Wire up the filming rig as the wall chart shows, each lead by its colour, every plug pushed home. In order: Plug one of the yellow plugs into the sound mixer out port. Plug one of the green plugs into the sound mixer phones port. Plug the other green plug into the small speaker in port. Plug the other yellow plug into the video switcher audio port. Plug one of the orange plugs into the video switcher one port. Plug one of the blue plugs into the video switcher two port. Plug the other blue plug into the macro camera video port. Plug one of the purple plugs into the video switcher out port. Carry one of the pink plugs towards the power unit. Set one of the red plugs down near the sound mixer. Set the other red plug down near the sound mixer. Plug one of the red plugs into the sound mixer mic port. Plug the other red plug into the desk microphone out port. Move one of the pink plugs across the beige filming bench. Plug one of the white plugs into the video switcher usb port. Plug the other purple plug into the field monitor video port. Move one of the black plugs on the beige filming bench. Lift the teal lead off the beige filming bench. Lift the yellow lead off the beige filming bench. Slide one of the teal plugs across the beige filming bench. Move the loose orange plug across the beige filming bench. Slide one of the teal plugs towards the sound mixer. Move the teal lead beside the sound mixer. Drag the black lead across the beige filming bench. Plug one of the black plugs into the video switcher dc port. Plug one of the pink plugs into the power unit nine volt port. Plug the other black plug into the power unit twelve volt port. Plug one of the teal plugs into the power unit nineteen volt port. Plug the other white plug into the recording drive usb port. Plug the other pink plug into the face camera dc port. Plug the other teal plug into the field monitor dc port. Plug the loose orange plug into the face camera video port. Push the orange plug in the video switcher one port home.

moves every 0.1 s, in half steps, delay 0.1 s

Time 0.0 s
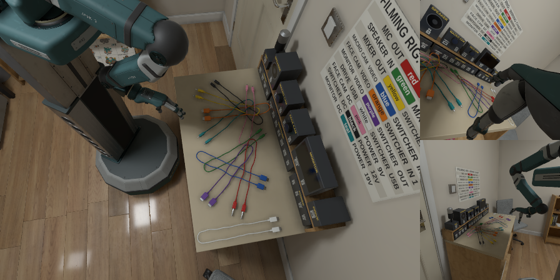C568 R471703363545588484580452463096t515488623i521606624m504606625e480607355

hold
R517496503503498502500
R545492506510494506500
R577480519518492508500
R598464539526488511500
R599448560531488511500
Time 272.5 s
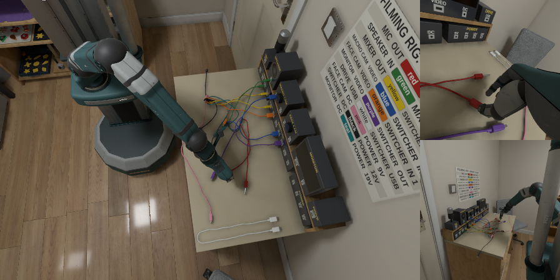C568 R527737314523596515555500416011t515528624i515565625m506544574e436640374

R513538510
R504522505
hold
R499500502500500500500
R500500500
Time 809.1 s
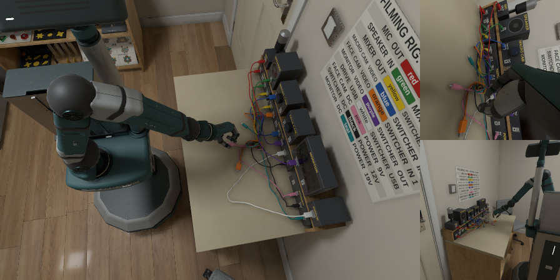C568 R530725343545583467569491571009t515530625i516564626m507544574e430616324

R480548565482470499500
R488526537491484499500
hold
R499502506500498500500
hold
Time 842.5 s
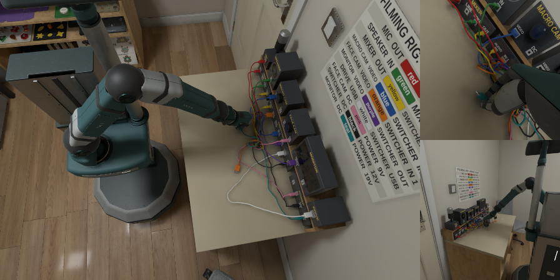C568 R543742367503600497596498527000t515537624i516558625m507545563e452630344

R487506495543556502500
R488506493543554497500
R491506492546554492500
R491506495549552487500t502512496i502487496
R490506497550546483500t503514495i503486495
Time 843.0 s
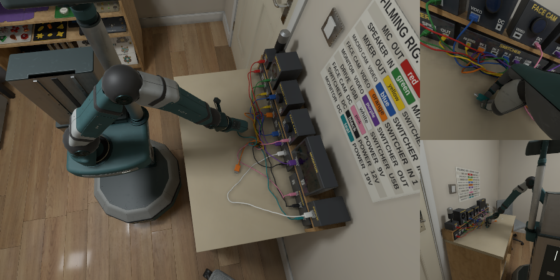C568 R541744367509594534597499476000t514537624i516558625m507545563e450629342

R489508498551542476500t503516494i503484494
R489510498551536472500t504518493i503482493
R489510498546528473500t504520493i503480492
R493508500535518476500t504520492i503479491
R496506502520510486500
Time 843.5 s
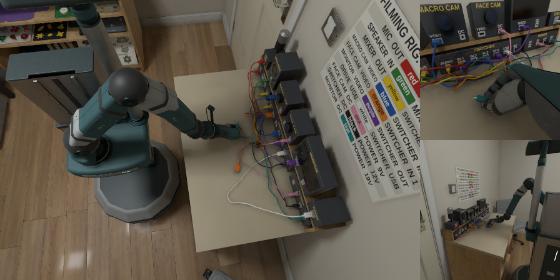C568 R540744368542566562583500444000t513539624i518558626m507545563e454632342

R499504502t505520492i497479491
R500504500501500498500t507519493
hold
Rt508519492i494479490
R500500500500500500500t509519492
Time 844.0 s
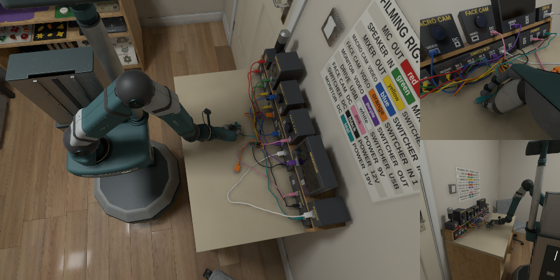C568 R539744368549557566580500440000t513540623i526556626m507545563e457635343

hold
Rt511519492i499479490
hold
Rt510518493i501482492
Rt501508498i502492498
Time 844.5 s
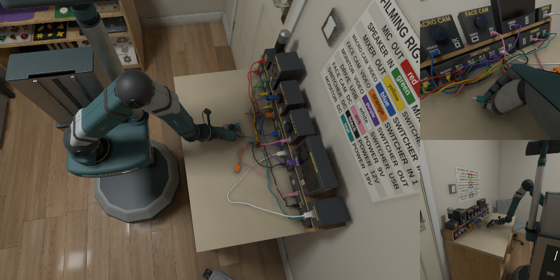C568 R539744368549557566580500440000t515538624i516558626m507545563e457635343

Rt494501499i503501500
Rt493499499i503503500
Rt496498499i502503500
hold
Rt499498500
